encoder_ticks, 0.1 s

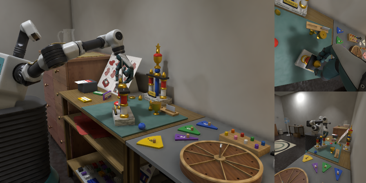R joints 32 114 93 97 -92 40, 427 -592 924, -35 12 -93, 69 -64 -34, 28, tips 15 25 124, 24 69 125, 6 67 125, -10 42 57, -22 41 51. Torso joints 77. Base. Camera -403 -1551 1210, 68 69 -27, 71 -70 0
2414,3341,3109,3149,1005,2504,28,15,25,124,24,69,125,6,67,125,-10,42,57,-22,41,51,77,0,0,2048

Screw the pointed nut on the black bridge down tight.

2473,3297,3112,3170,1028,2184,32,15,23,124,24,70,125,6,69,125,-10,40,62,-21,39,56,77,0,0,2048
